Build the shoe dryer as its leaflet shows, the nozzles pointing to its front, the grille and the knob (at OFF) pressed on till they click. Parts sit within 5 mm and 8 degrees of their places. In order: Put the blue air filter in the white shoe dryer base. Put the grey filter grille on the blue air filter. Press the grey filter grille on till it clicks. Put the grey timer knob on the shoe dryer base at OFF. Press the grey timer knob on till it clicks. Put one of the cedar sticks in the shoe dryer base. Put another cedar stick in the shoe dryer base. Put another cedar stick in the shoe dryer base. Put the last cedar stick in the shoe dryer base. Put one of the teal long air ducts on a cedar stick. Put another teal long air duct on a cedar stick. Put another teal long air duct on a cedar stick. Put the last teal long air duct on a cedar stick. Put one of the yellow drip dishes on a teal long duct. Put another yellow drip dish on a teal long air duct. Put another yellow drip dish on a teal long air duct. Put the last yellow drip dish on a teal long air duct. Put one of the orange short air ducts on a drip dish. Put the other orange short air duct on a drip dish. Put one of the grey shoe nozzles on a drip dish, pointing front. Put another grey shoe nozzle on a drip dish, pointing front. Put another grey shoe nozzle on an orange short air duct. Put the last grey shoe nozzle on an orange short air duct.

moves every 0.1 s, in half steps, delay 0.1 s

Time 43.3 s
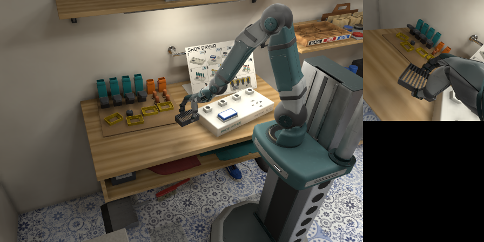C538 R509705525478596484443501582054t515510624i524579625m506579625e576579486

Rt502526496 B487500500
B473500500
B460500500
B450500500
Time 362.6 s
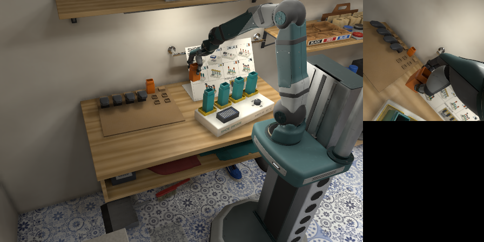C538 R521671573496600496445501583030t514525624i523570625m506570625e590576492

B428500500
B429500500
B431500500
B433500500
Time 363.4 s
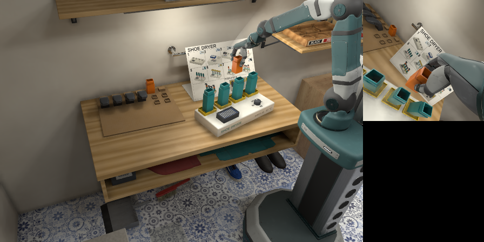C538 R579671595496600496445501584030t514525624i523570625m506570625e650576515

B459500500
R500500500 B465500500
B473500500
B481500500
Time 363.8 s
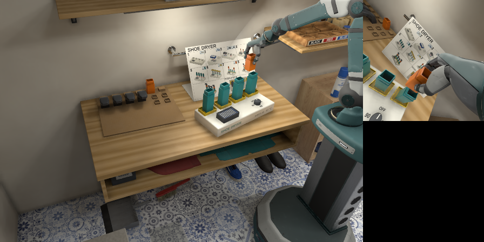C538 R594671601496600496445501584030t514525624i523570625m506570625e664576520

B489500500
hold
hold
hold
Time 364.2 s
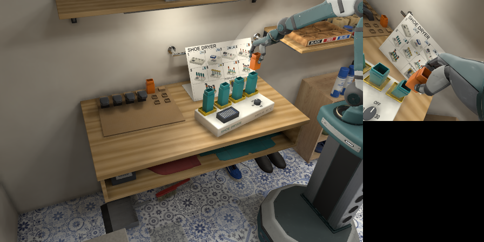C538 R598671603496600496445501584030t514525624i523570625m506570625e667576521

hold
hold
hold
R497510494
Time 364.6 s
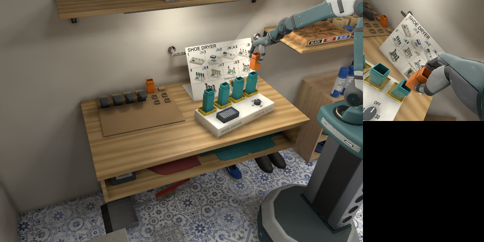C538 R598671603496600496445501584030t514525624i523570625m506570625e667576521

R496520489502498502500
R496524487502496502500
R496520487502496502500
hold
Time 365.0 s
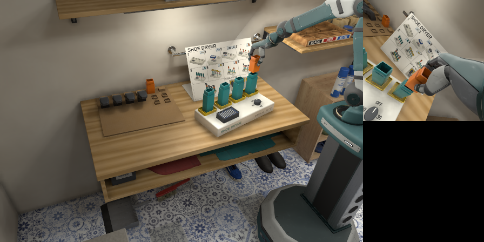C538 R597675601495600497444499583030t514525624i523570625m506570625e666577522

R499502496
Rt503529490i499485496
R500500500
hold
R500504500
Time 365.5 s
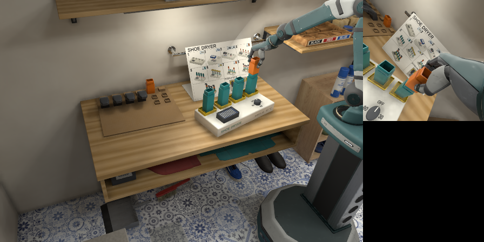C538 R597676600495600498443499582030t515525624i524570625m506570625e666577522

R500506500
R500506500
R500506502
R500506500
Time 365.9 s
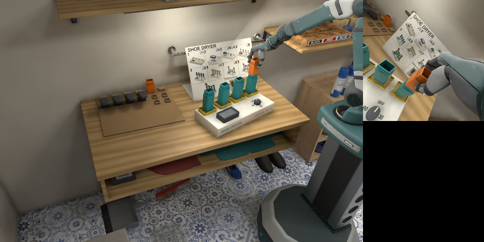C538 R597677600495600498443499582030t515525624i524570625m506570625e666577522

R500508500
hold
hold
hold
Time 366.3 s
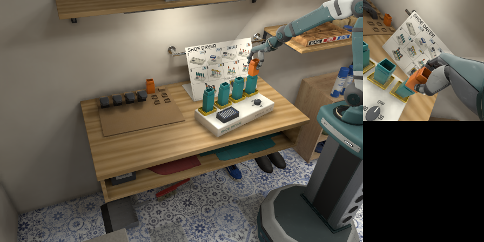C538 R597678600495600498443499582030t515525624i524570625m507570625e665577523

R500508500
R500518500
R500522500
R500518500
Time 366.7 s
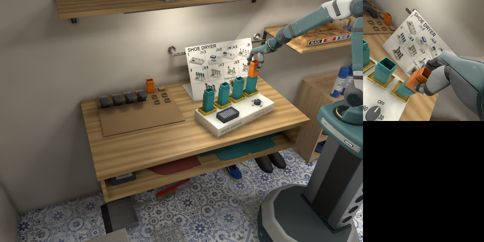C538 R597681600495600498443499582030t515525624i524570625m507570625e664578524

R500510500
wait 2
Rt502515496i499492498m499492497
Rt501500500i500499500m500499500
Rt500498500i500502500m500502500
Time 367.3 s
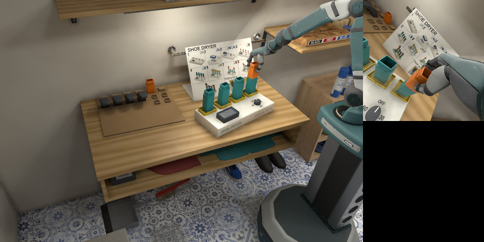C538 R597682600495600498443499582031t515524624i524570625m506570625e664578525

Rt500497500i500504500m500504500
Rt500493500i500508500m500507500
Rt500493500m500506500
Rt500496500i500502500m500502500
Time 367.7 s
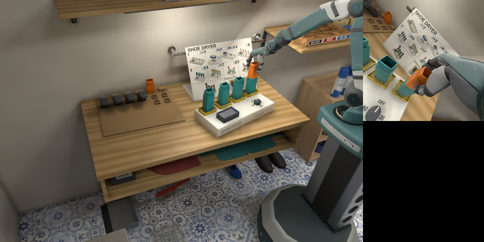C538 R597683600495600498443499582045t515517624i524577625m506577625e663578525

hold
Rt500501500
hold
R500490500
R500472500
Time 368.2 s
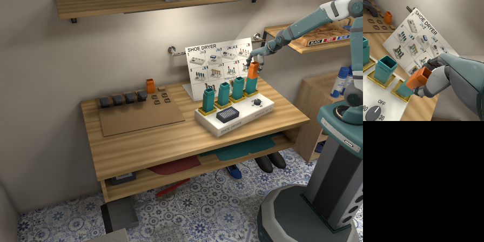C538 R597683600495600498443499582045t515517624i524577625m506576625e663578525

R500452500
R500436500
R500422500
R500408500
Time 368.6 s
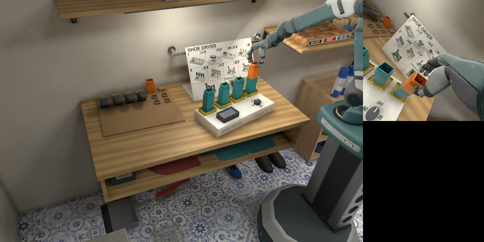C538 R597671600495600498443499582044t515517624i524577625m506576625e667576521

R500398500
R500396500
R500426512500502500500t500498500i500502500m500502500
R501480530500504500500
